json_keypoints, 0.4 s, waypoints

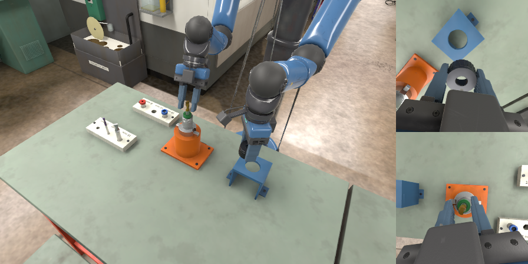R 625 -43 216, 41 13 -90, 30 -95 0, 32. L 653 190 197, 0 0 -100, 78 63 0, 48. Base. Camera 1095 318 694, -59 -40 -71, -59 81 3
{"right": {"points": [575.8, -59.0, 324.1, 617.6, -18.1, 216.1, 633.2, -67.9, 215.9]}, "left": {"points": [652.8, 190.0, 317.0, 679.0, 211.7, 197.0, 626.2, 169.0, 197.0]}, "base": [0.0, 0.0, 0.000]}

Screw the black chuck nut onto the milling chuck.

{"right": {"points": [573.7, -60.9, 334.4, 614.4, -17.2, 226.4, 631.7, -72.4, 226.1]}, "left": {"points": [652.9, 189.9, 317.9, 675.3, 208.5, 197.9, 630.1, 171.9, 197.9]}, "base": [0.1, 0.0, 0.000]}
